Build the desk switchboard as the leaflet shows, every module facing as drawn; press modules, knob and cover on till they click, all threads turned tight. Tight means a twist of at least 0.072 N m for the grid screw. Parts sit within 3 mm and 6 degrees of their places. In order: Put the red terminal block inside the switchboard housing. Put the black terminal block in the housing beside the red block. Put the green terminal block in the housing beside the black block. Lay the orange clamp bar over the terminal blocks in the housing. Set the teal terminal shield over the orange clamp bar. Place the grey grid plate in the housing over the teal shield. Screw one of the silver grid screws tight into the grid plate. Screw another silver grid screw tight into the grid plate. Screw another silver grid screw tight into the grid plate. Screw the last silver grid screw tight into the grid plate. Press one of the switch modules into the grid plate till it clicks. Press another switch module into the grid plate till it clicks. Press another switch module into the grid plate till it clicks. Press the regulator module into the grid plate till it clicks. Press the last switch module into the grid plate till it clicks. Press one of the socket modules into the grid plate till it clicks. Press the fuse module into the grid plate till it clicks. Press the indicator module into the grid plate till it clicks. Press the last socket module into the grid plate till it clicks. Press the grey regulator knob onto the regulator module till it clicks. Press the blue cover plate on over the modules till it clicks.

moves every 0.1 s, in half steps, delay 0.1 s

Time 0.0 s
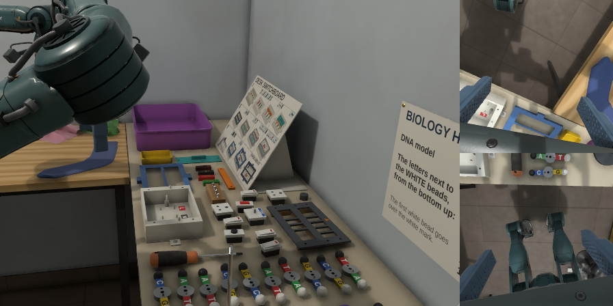C520 R447564427500600500547500412110e470521356 L398577513500600500452500588110e322524518

hold
R500494500 L500494500
R500482500e500482500 L500482500e500482500
R500466500e500464500 L500466500e500464500
R500454500e500456500 L500454500e500456500
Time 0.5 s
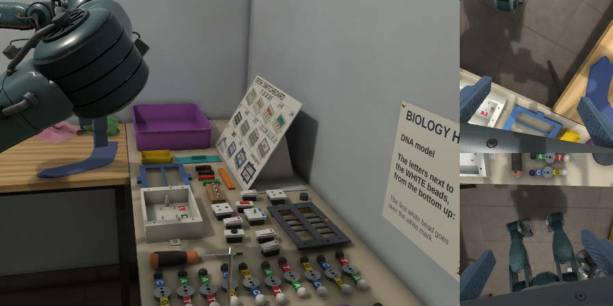C520 R447561427500600500547500412110e470520356 L398574513500600500452500588110e322523518

R500450500e498456501 L500450500e499456498
R500456500e498458501 L500456500e499458498
R500462500e500462500 L500462500e500462500
R500470500e502466499 L500470500e501466502
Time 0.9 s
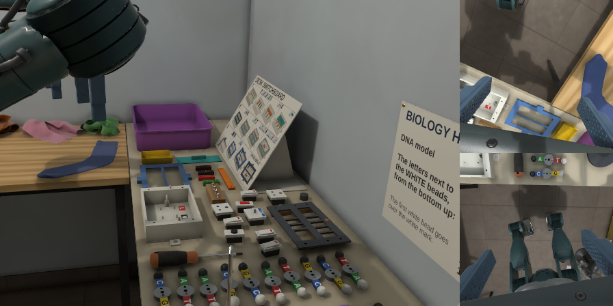C520 R447551427500600500547500412110e469510356 L398564513500600500452500588110e322513518

R500484500e504476499 L500484500e499476502
hold
hold
hold
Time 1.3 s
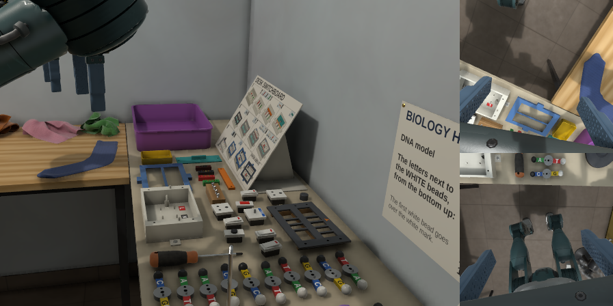C520 R447548427500600500547500412110e470505356 L398561513500600500452500588110e322508518

hold
hold
L499500502
L495504506500496500500
L489510512500492500500
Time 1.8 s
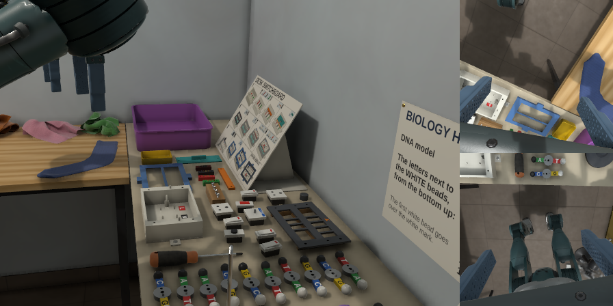C520 R447548427500600500547500412110e470505356 L398561514500600500452500588110e322508518

L482516518502488499500e479516500
L478522523502484499500e475520499
L474528524500482500500e471532502
L473536522498480501500e472540504
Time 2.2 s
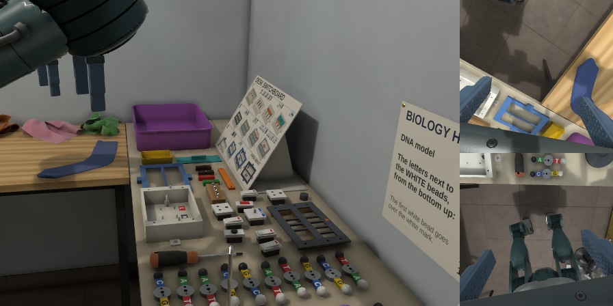C520 R447548427500600500547500412110e470505356 L393565518501600501443500582110e318512518

L475542520500480500500e474546505
L479548514500480500500e477552507
L483552507498482499500e483552505
L490554501498486501500e490556507
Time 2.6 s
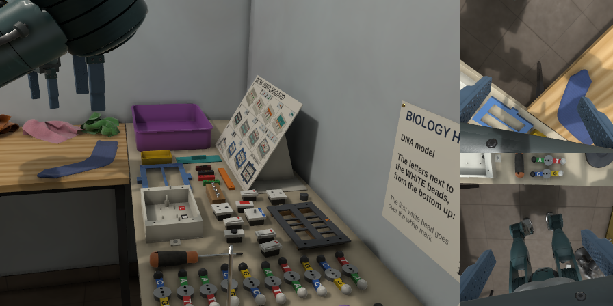C520 R447548427500600500547500412110e470505356 L388575522501600500431501572110e313523520

L498554494498488501500e501558510
L507552488498492501500e510554512
L512546484498494501500e517548514
L515542481501496502500
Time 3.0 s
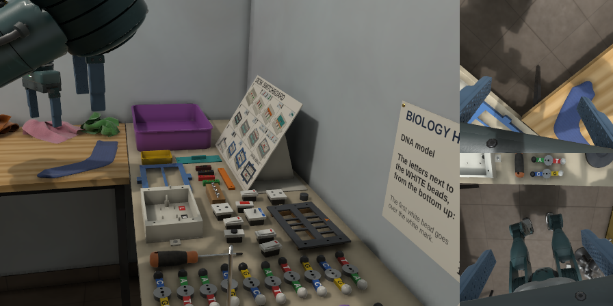C520 R447548427500600500547500412110e470505356 L388587520501600498425502566110e312535522

L517534480
L518528482502502499500e520530511
L516522485502502499500e519520509
L513514488502502499500e517512508
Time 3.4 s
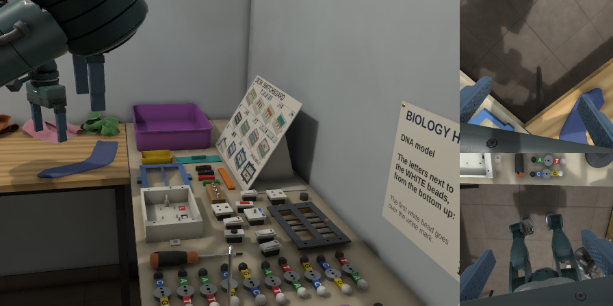C520 R447548427500600500547500412110e470505356 L392595516500600499425501566110e317544524

L508510491
L503504497
hold
hold
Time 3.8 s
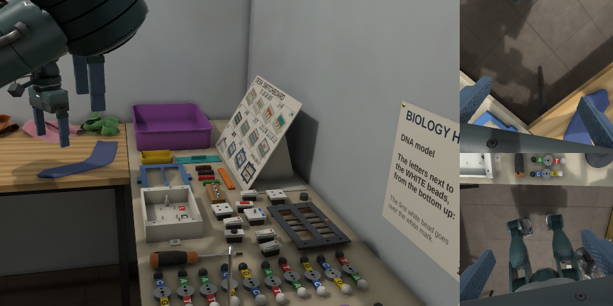C520 R447548427500600500547500412110e470505356 L393596515500600500425500566110e319546525

B502501499
B507505495
B516511490
L502502501 B525518484
B532523479
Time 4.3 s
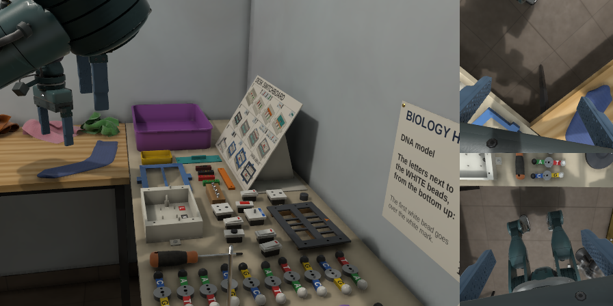C520 R449547429500600500545500411110e471505358 L397596517500600500426500568110e323546529

B538527475
B543530472
B546532470
B547533469
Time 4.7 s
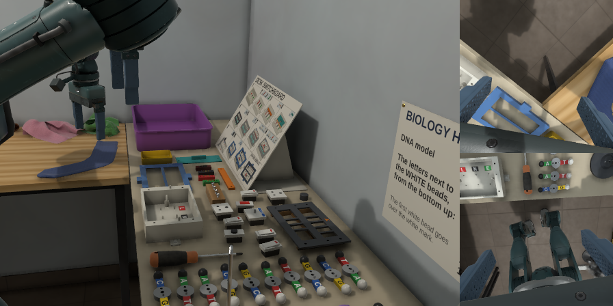C520 R460548440500600500539500408110e477505368 L415596532500600500431500573110e342546549

B546532470
B544530471
B540527474
B534524478
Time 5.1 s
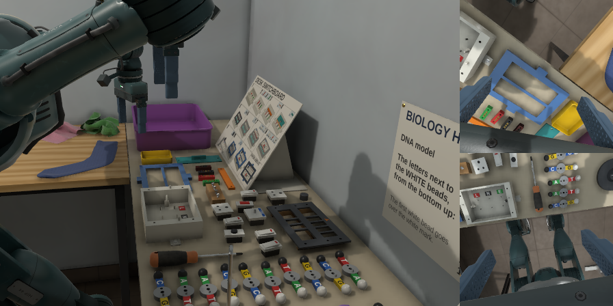C520 R476548453500600500530500405110e486505380 L439596549500600499439500579110e368546573

L498500501502500499500 B527519482
L498498499 B519514487
B510507493
L499498498
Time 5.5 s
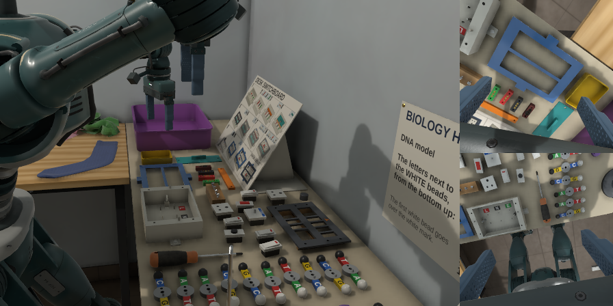C520 R486548461500600500524500403110e492505386 L455597559500600500443500582110e385546586

hold
hold
hold
hold
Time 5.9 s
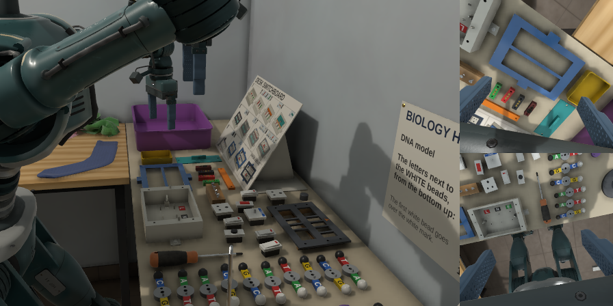C520 R486548460500600500524500403110e492505386 L456596558500600500443500583110e386546586

hold
hold
L517508501500484500460
L537516504500466500460
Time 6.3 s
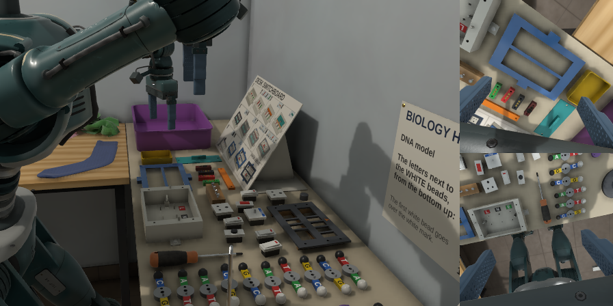C520 R486548460500600500524500403110e492505387 L456596559500600500442500582110e386546587

L559524508500446500460
L574530510500432500461
L580532510499424498500
L582534510499422498500
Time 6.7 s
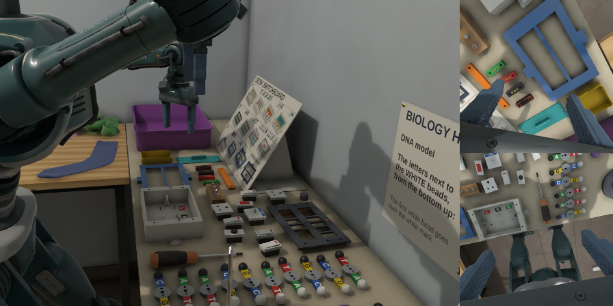C520 R487548461500600500524500403110e492505387 L470603561500600500413500549075e398557586

L576538509500422500500
L569544507500426500500
L554554505501444498500
L539562505501468498500
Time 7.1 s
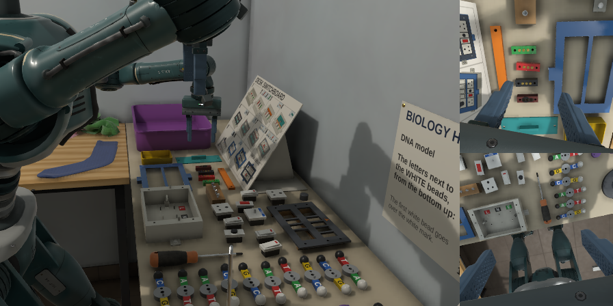C520 R487548461500600500524500403110e492505387 L485612563499600499400499495059e413567581

L524558503499486498500
L511550501
L504528501
L501508502
